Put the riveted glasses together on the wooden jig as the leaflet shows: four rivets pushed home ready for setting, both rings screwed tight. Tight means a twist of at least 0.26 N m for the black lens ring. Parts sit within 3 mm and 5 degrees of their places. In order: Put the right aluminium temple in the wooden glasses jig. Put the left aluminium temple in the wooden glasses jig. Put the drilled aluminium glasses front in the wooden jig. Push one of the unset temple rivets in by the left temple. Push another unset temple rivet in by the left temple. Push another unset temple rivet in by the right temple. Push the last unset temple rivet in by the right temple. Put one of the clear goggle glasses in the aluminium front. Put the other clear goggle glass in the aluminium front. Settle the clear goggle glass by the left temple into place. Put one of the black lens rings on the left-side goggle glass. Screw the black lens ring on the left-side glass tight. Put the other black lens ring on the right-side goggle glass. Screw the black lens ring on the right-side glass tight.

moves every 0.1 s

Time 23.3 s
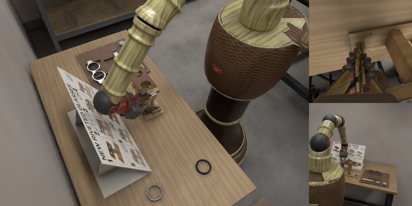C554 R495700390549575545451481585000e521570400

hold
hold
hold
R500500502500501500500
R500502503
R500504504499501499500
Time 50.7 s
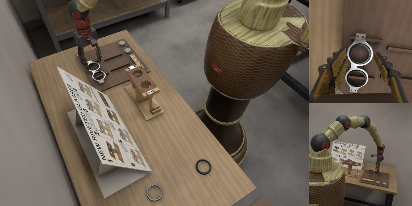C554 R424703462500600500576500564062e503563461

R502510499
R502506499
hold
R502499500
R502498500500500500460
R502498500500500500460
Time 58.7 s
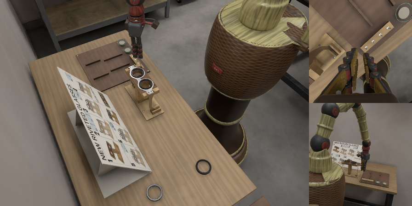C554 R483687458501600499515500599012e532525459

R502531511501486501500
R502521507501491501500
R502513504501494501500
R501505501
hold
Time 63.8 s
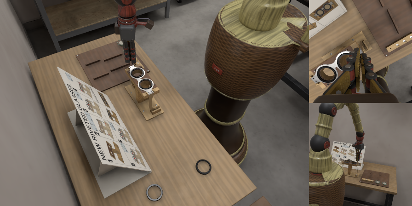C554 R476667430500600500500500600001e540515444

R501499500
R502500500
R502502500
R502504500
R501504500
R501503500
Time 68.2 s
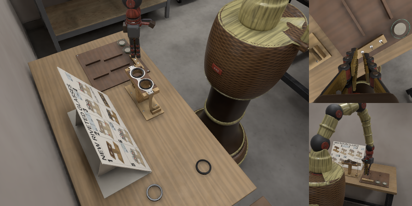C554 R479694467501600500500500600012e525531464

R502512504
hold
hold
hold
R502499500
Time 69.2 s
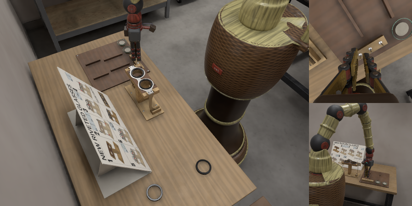C554 R479699468500600500500500600012e523534465

R501510499
R501509499
R501506500
hold
hold
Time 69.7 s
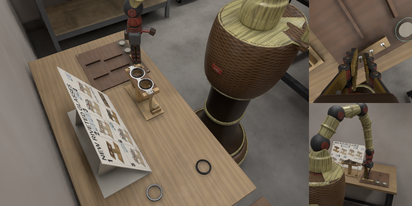C554 R479703468500600500500500600012e521538465

hold
R501498499500500500488
hold
hold
hold
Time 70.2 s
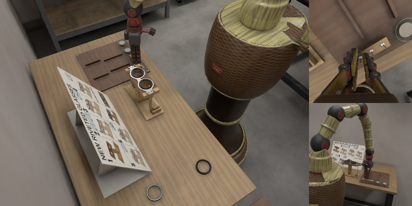C554 R479703467500600500500500600009e521538465

hold
hold
hold
hold
hold
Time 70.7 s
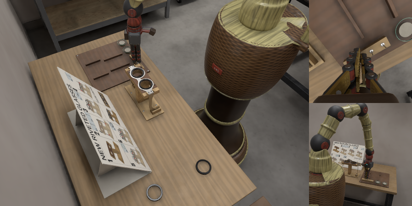C554 R479703468500600500500500600001e521538465

hold
hold
hold
R502496500
R501491500
R500482499
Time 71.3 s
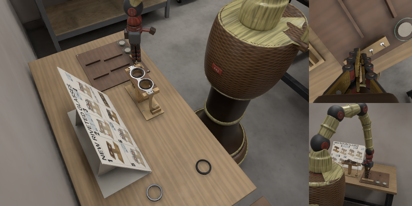C554 R479701468500600500500500600001e521537465

R497473497
R491460492
R485450487
R481444483
R481445480
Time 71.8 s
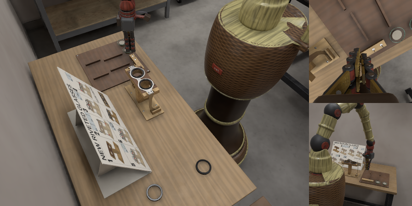C554 R472679462500600500500500600001e530524461

R485451475
R491459469
R498469462
R504478457
R509489454
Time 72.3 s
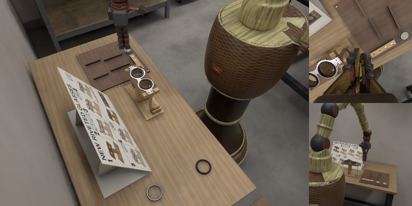C554 R469663444500600501500499600001e538515453

R512499456
R512507463
R510510472
R507509483
R504506491
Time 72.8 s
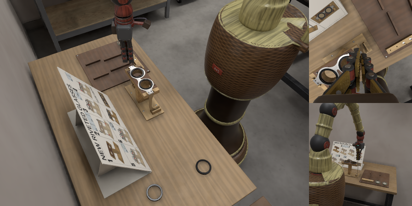C554 R474667429500600501500499600001e538516444

R502502497
hold
hold
R501499500
R501500500
R502502500
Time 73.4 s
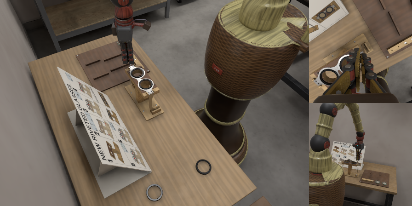C554 R474668429500600500500500600001e538516443

R502503500
R502504500
R501503500
R501502500
R501501500
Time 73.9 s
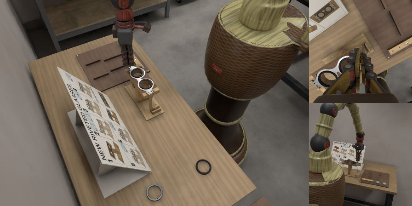C554 R474670429500600500500500600001e537518443

hold
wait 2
R501499500
R501500500
R501502500
R501503500
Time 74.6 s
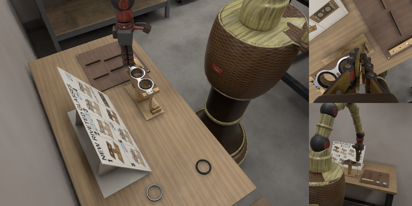C554 R474671429500600500500500600001e536518443

R502504500
R502503500
hold
hold
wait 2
R501499500500500500510
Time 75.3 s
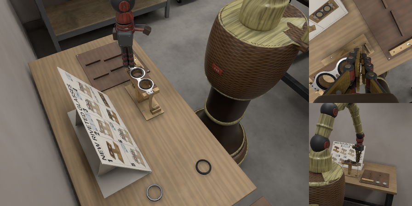C554 R474673429500600500500500600001e535519443

R501499500500500500506
hold
hold
hold
hold
R502496501
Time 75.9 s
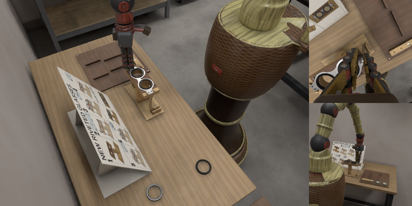C554 R474673428501600500500500600012e535519443

R502493501
R502486502
R501479504
R501474513
R503474527
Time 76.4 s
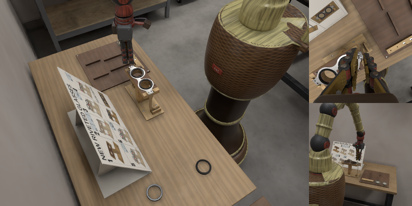C554 R474666431500600500500500600012e539515445

R503482543
R503493554
R503508557
R502519553
R502531546
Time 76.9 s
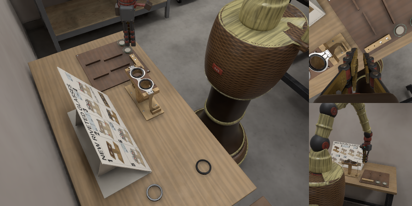C554 R475665456500600499500501600012e540513458

R502540538
R504548530
R503550524501500501500
R503547519
R502538514
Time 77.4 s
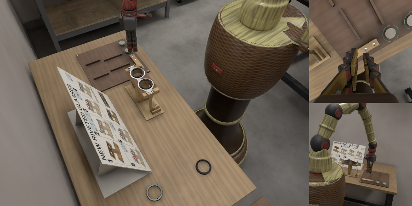C554 R475688471501600499500501600012e527528467

R502528510
R502518506
R502509503
hold
hold
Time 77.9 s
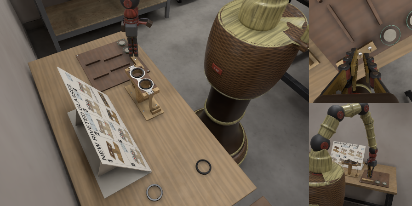C554 R475697474500600500500500600012e523535469

hold
R501499500
hold
R501501499
R501504499
R501508499
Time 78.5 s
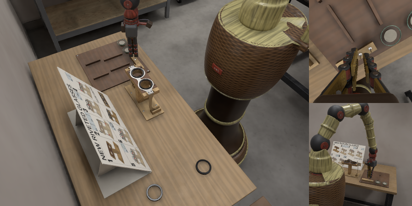C554 R475699474500600500500500600012e522536469

R501510499
R502509499
R502506499
hold
hold
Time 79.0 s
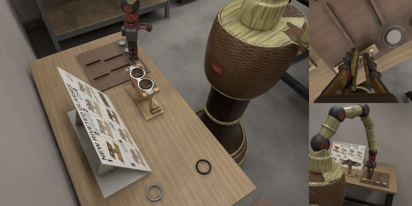C554 R475703474500600500500500600012e520539469

R501498500500500500488
hold
hold
hold
hold
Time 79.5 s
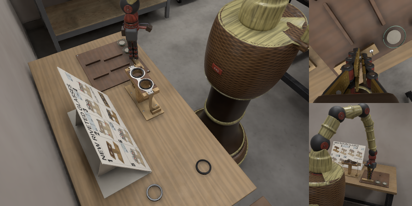C554 R475703474500600500500500600002e520539469

hold
hold
hold
hold
hold
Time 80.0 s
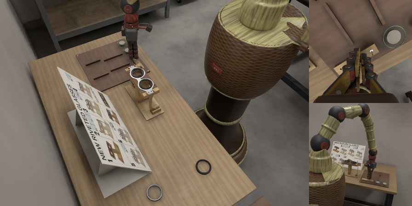C554 R475703474500600500500500600001e520539469

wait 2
R502495500
R502490499
R502481496
R503472491
R507460480
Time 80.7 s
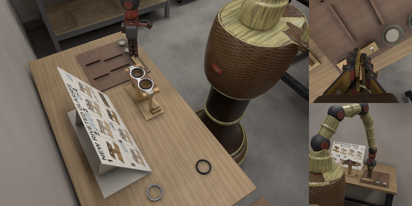C554 R476697473500600500500500600001e523534468

R509450471
R511446465
R511447462
R511453459
R512460455
